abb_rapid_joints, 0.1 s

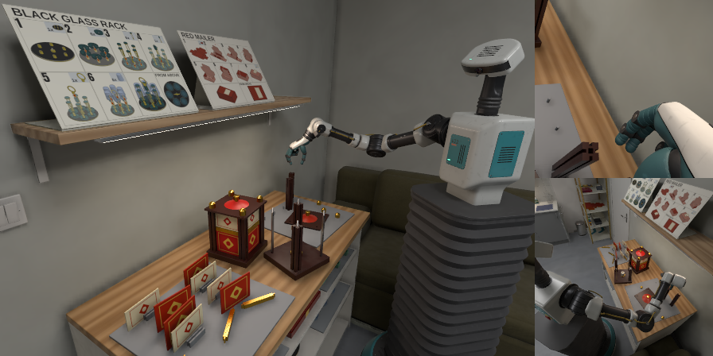R joints 24 62 82 58 -73 1, 485 -605 278, 1 -1 -100, 99 -15 1, 43, tips 15 18 124, 24 76 125, 6 76 125, -10 40 66, -21 39 60. Torso joints 443. Base. Camera 894 888 724, -16 -93 -33, -99 17 0
MoveAbsJ [24.3,61.6,81.9,57.5,-72.5,1.0], vmax, fine, tool0;
g_MoveTo 43.0;
Set_thumb [15.2,17.8,123.9];
Set_index [23.6,76.0,125.4];
Set_middle [6.5,75.6,125.0];
Set_ring [-9.7,40.2,66.0];
Set_little [-21.4,38.7,59.9];
Set_torso [442.7];
Set_base [0.0,0.0,0.0];

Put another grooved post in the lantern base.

MoveAbsJ [27.4,59.6,77.0,53.6,-72.6,1.0], vmax, fine, tool0;
Set_thumb [15.3,17.6,123.9];
Set_index [23.6,76.1,125.4];
Set_middle [6.4,75.7,124.9];
Set_ring [-9.8,40.3,66.1];
Set_little [-21.0,39.1,59.5];
Set_base [-0.1,0.1,0.0];
